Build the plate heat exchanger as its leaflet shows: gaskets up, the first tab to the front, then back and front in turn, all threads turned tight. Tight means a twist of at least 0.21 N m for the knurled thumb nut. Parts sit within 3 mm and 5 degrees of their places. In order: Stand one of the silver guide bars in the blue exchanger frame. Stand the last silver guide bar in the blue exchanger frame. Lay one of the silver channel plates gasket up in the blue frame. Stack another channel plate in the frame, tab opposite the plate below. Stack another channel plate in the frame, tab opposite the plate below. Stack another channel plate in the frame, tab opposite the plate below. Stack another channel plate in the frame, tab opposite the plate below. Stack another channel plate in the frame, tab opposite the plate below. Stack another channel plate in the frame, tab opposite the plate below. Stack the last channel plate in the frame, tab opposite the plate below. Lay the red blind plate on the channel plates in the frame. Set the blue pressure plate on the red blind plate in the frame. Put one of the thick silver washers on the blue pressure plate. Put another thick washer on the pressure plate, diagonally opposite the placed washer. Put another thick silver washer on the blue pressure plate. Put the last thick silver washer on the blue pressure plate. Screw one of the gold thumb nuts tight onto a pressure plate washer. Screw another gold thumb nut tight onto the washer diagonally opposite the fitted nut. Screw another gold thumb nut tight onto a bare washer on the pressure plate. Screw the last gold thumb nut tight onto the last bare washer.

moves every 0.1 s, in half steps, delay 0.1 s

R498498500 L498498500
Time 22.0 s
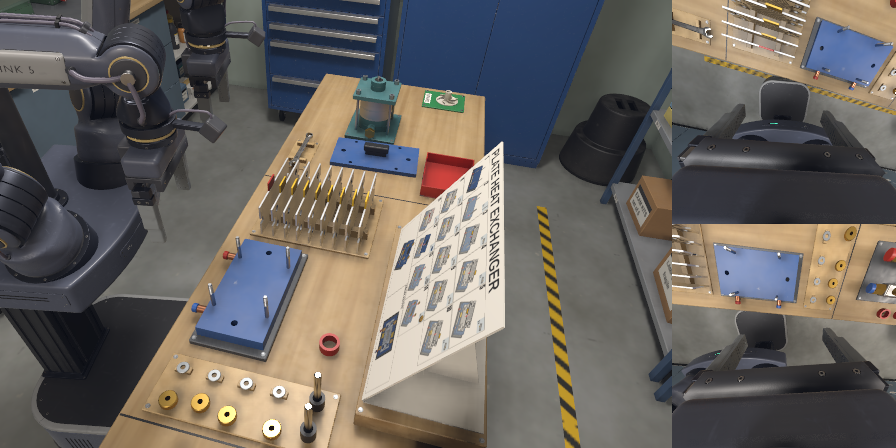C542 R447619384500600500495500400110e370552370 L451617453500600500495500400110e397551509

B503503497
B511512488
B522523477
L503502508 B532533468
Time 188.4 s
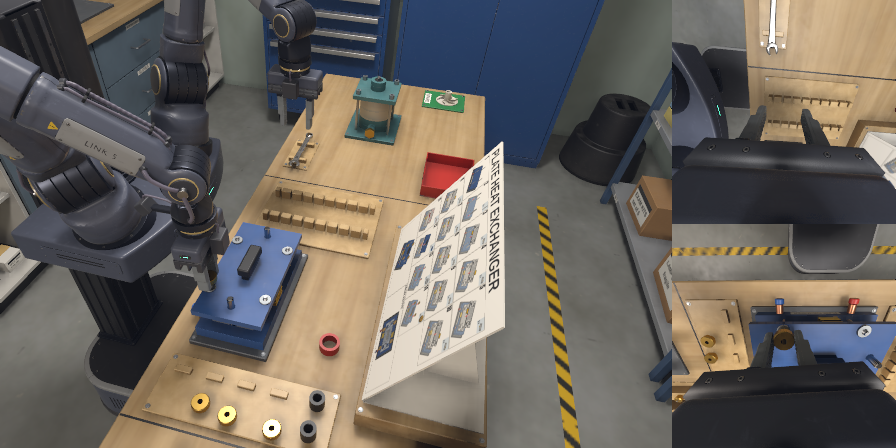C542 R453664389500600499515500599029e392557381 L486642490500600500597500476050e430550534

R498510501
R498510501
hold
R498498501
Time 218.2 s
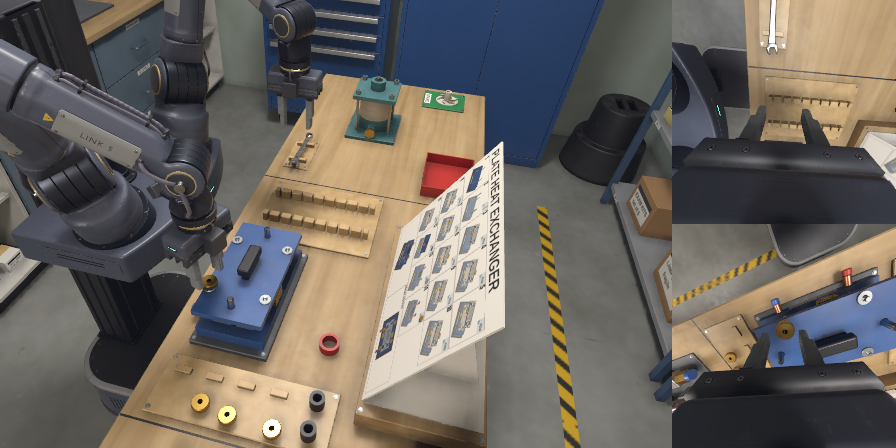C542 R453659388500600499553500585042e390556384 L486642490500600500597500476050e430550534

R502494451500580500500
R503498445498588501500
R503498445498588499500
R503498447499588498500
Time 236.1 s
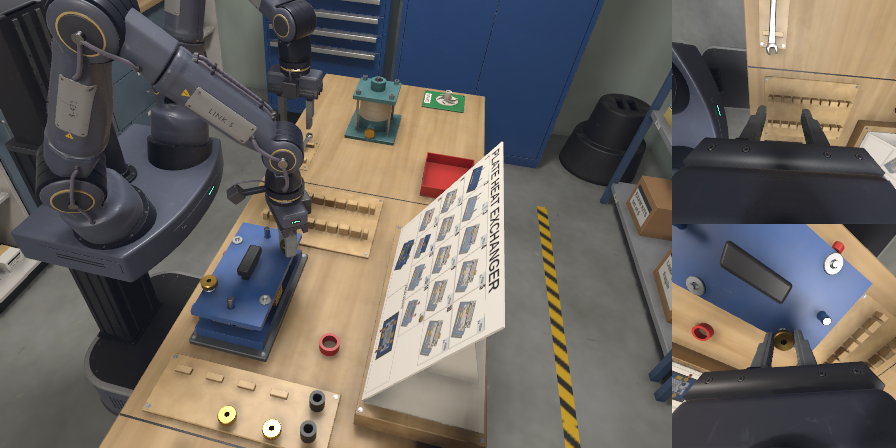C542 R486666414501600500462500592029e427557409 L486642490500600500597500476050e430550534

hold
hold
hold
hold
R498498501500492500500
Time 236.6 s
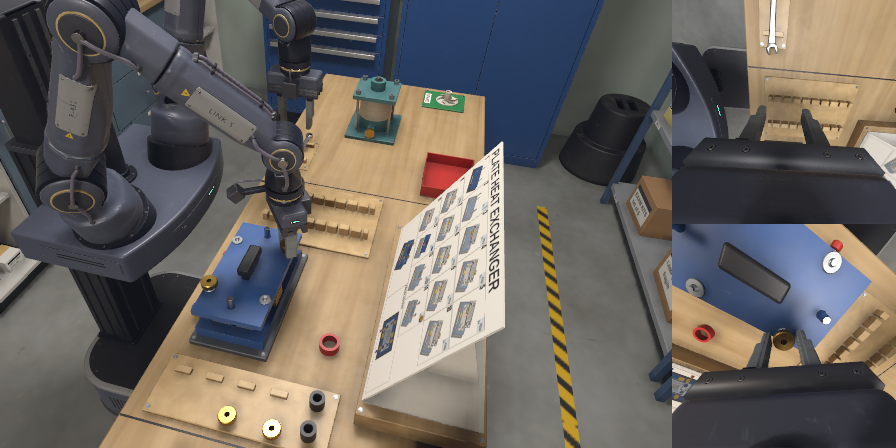C542 R486666414501600500462500593039e427557409 L486642490500600500597500476050e430550534

R498498499500450500500
R498498499499404498500
R498500499499382498500
R498500501500380500500
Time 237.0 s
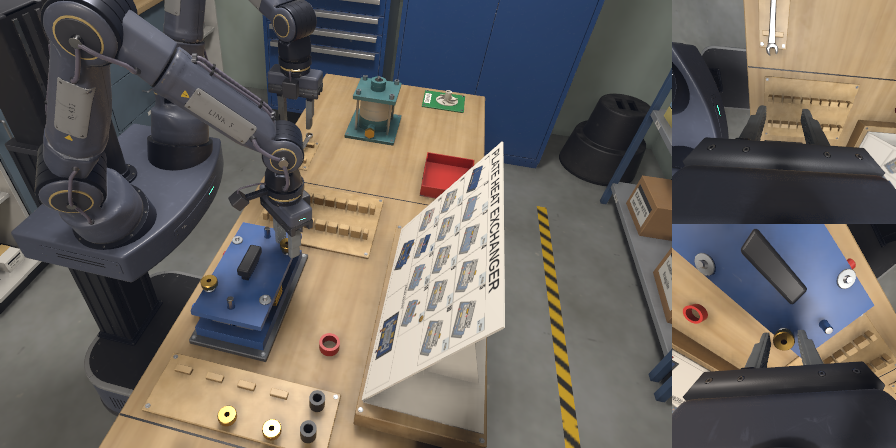C542 R486666414501600500425501566039e426557405 L486642490500600500597500476050e430550534

R500498500498376501500
R500498500498380501500
R498498501498378501500
R498500501500378500500
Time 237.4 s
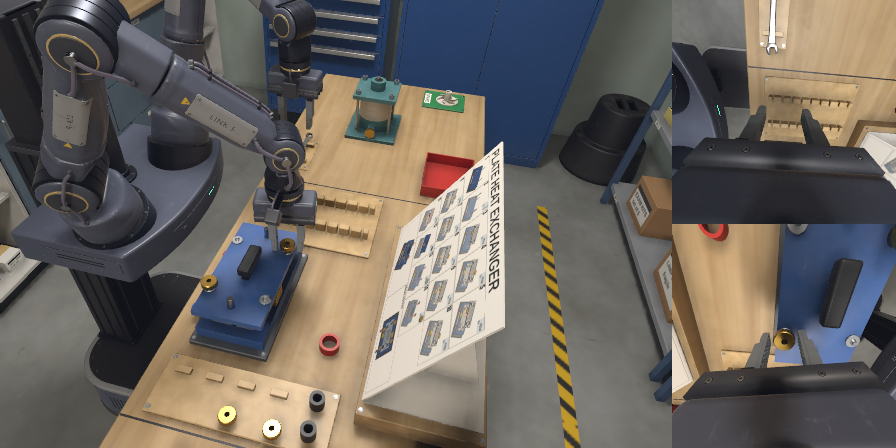C542 R486666414501600500402501483039e426559399 L486642490500600500597500476050e430550534

R498500501500378500500
R498498499500378500500
R498498501498378501500e502514466
R498498501498378501500
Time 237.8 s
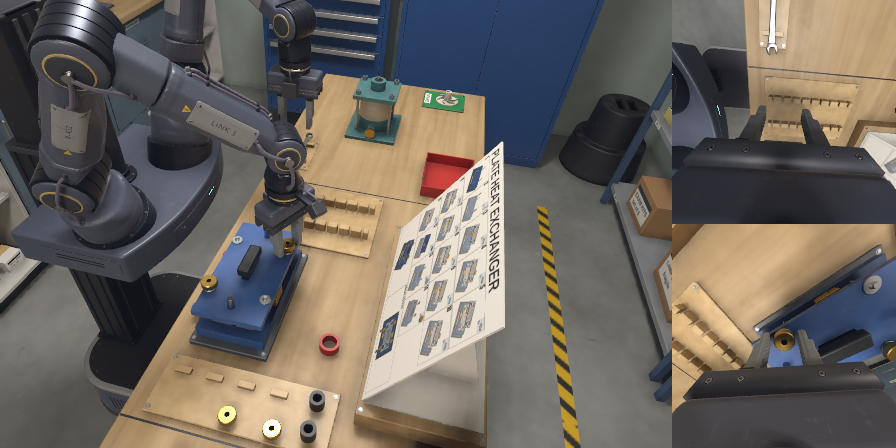C542 R486666414501600500443501418039e426561394 L486642490500600500597500476050e430550534

R498500501500378500500
R498500501500376500500
R498500501498378501500
R498498501498378501500
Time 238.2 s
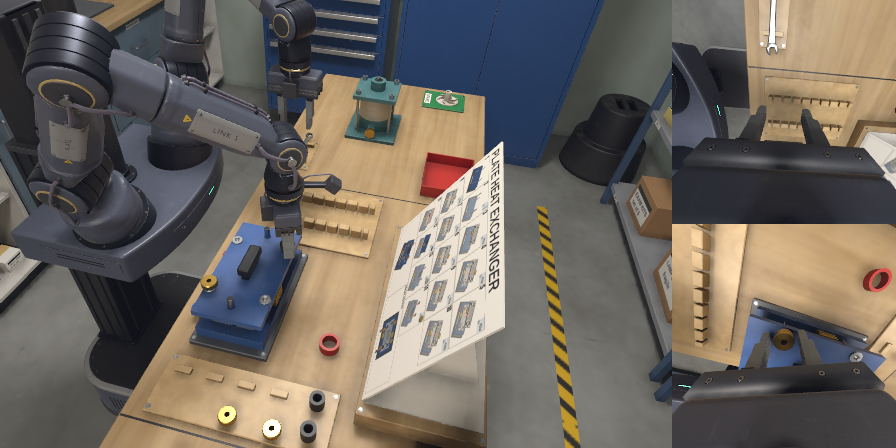C542 R486666414501600500529500404039e427564388 L486642490500600500597500476050e430550534

R498498501500378500500
R498498501500378500500
R498500501500378500500
R498500501499380498500e504522470
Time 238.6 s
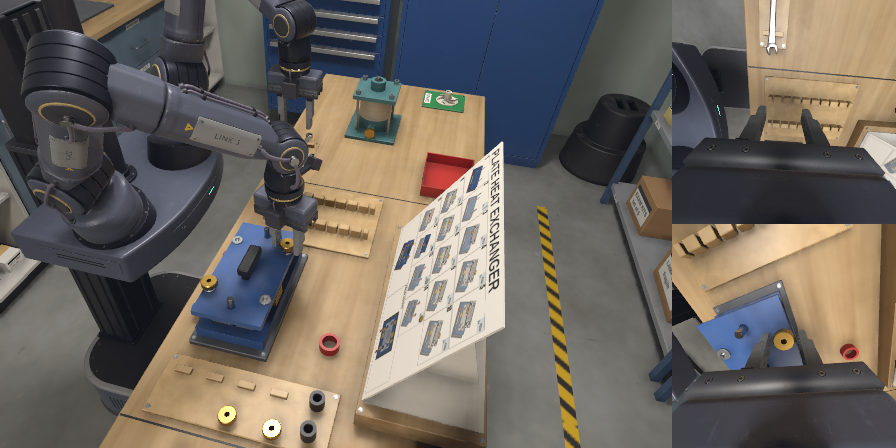C542 R486666414501600500593500463039e427567382 L486642490500600500597500476050e430550534

R498500501499378498500
R498498501498376501500
R498498501498376501500
R498498501500378500500
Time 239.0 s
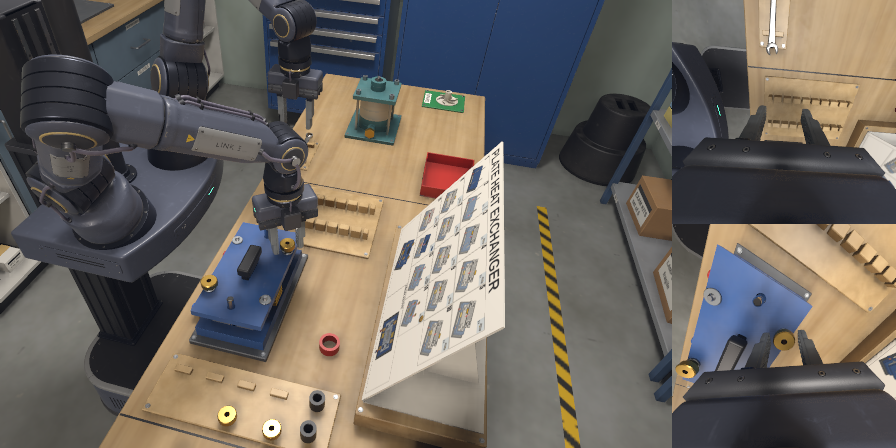C542 R486666414501600500587499548039e428571376 L486642490500600500597500476050e430550534

R498500501500380500500
R498500501500376500500e506530471
R498498501499380498500
R498498501499388498461
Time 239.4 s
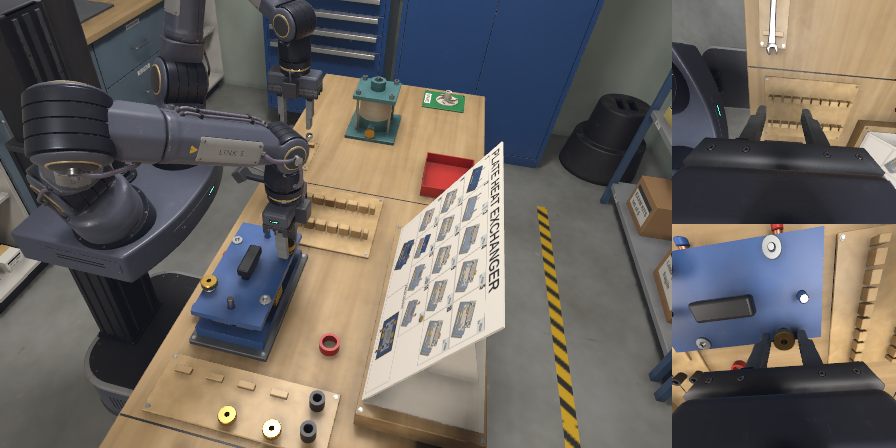C542 R486666414500600500516500599039e428576371 L486642490500600500597500476050e430550534

R498498501498428501500
R498500501498472501500
hold
hold
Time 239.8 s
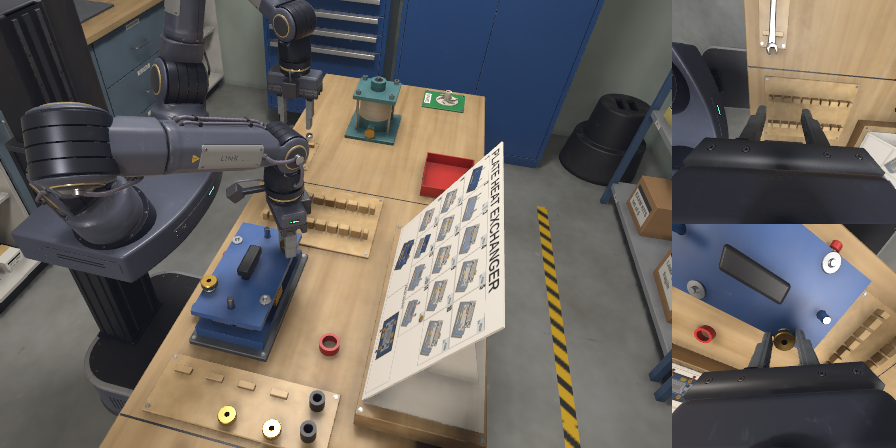C542 R486666414501600500463500593030e429580368 L486642490500600500597500476050e430550534

hold
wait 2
R500500500500550500500
R500500500502600499500e496482516
R500500500502620499500
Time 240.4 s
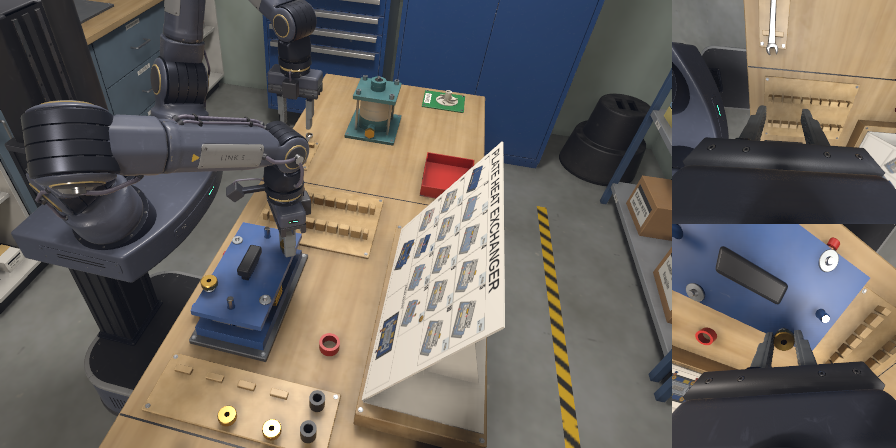C542 R486666414501600500486500599029e429578370 L486642490500600500597500476050e430550534

R500500500502622499500
R500500500502622499500
R500500500502622499500
R500500500501624498500
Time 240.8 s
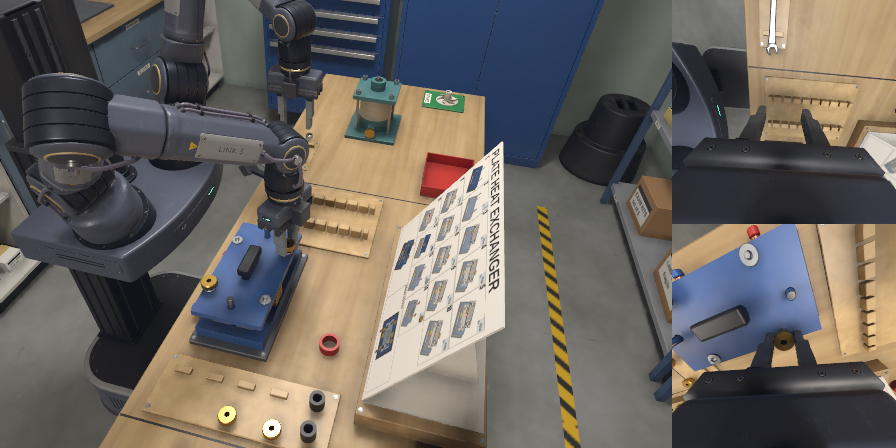C542 R486666414500600500568500574029e428572376 L486642490500600500597500476050e430550534

R500500500501624498500e496482520
R500500500501624498500
R498500499501620498500
R498500499501622498500
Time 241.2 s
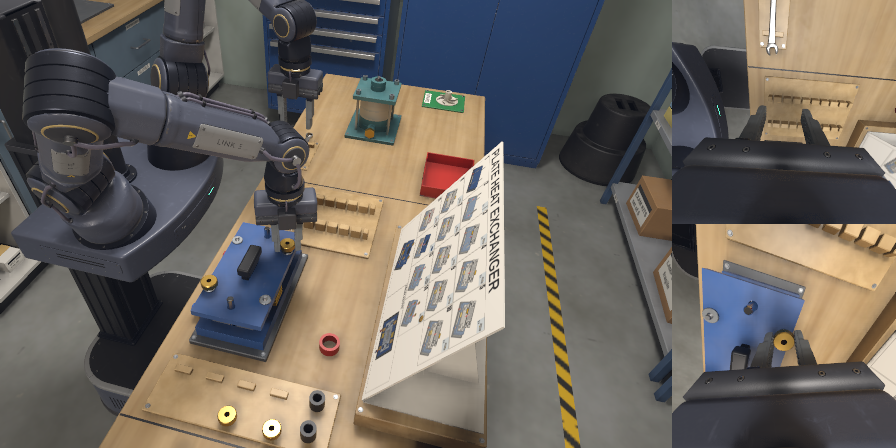C542 R486666414500600500600500503029e428569379 L486642490500600500597500476050e430550534

R498500499499624498500
R498500499500622500500
R498500499500622500500
R498500499500620500500
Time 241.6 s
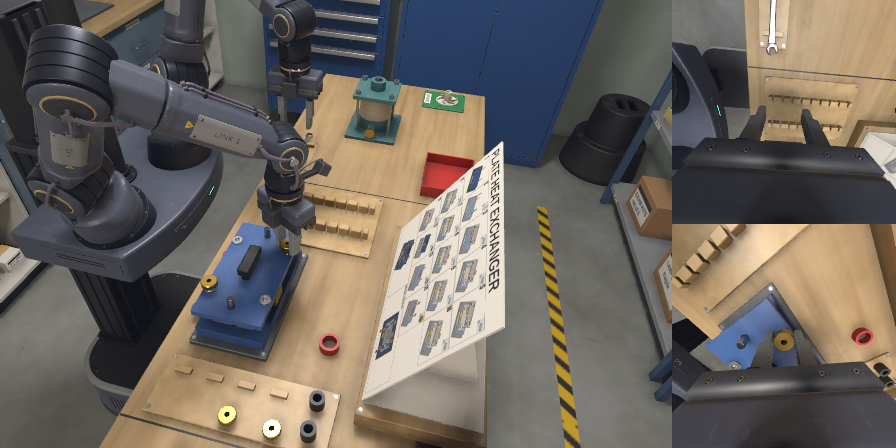C542 R486666414500600500565500424029e427565385 L486642490500600500597500477050e430550534

R498500501500620500500
R498500501502620499500
R498500501502624499500e498490521
R498500501502622499500
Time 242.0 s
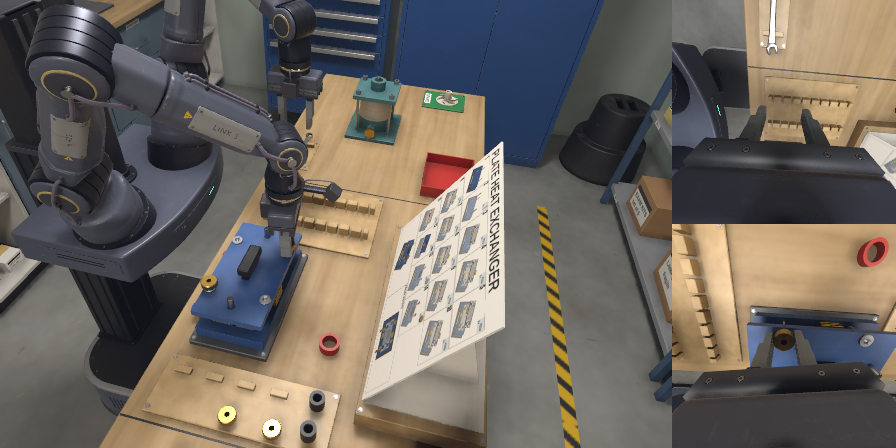C542 R486666414501600500481500402029e427562392 L486642490500600500597500476050e430550534

R498500501502622499500
R498500501502620499500
R498500501501622498500
R498500501501622498500
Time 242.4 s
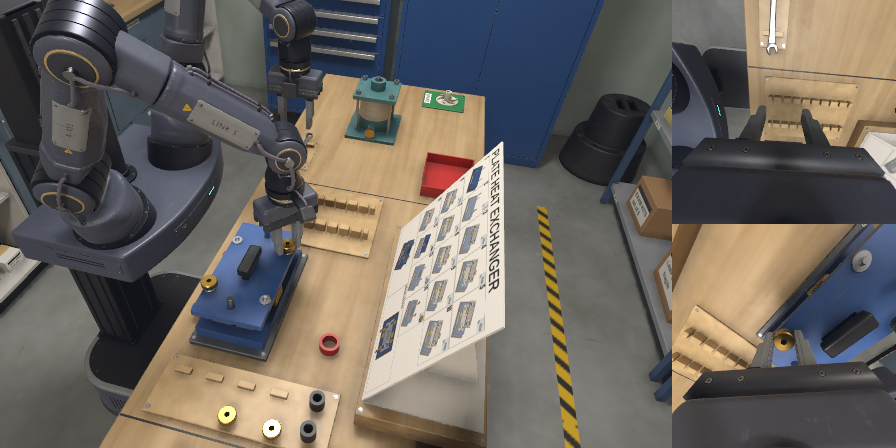C542 R486666414500600500412500453029e427560397 L486642490500600500597500476050e430550534

R498500501501622498500
R498500501501622498500e499494525
R498500501501620498500
R498500501499620498500
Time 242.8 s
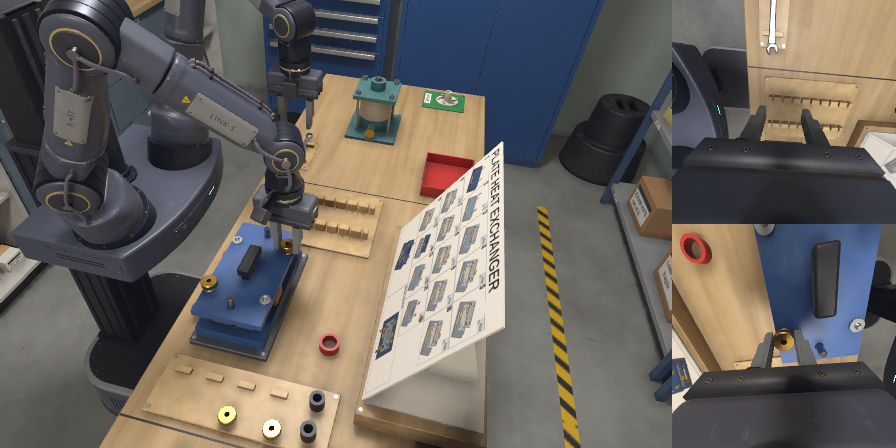C542 R486666414500600500413500550029e426557405 L486642490500600500597500476050e430550534

R498500501500614500510
R498498501500574500500
hold
R500498500499504498500
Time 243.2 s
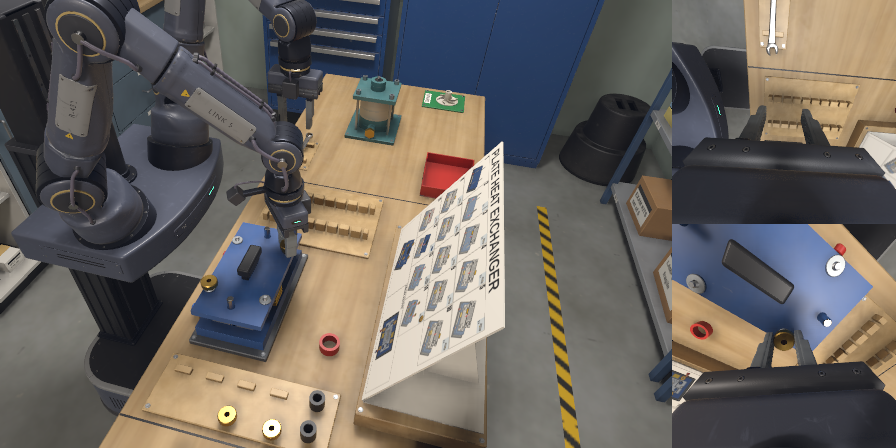C542 R486666414501600500462500592039e426557410 L486642490500600500597500476050e430550534

R500500500499492498500
R498500501500450500500
R498498501498404501500
R498498499498382501500
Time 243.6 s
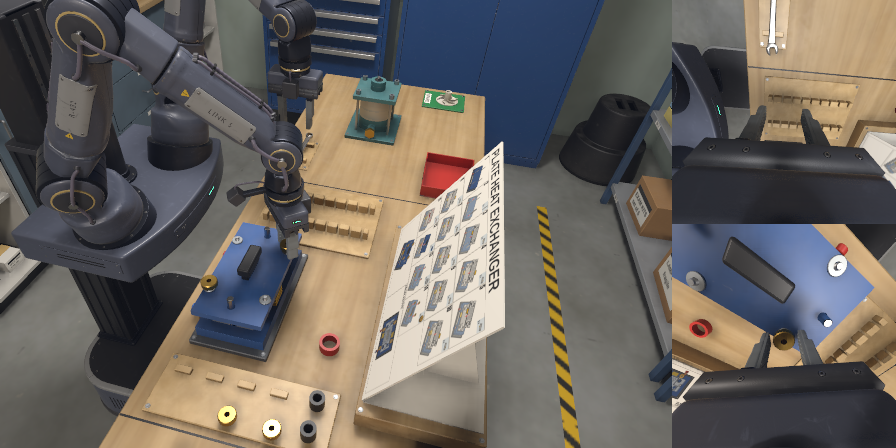C542 R486667414501600500449500586039e426557409 L486642490500600500597500476050e430550534

R498498499500378500500
R498500501500378500500e503510460
R498500501500378500500
R498498501500380500500
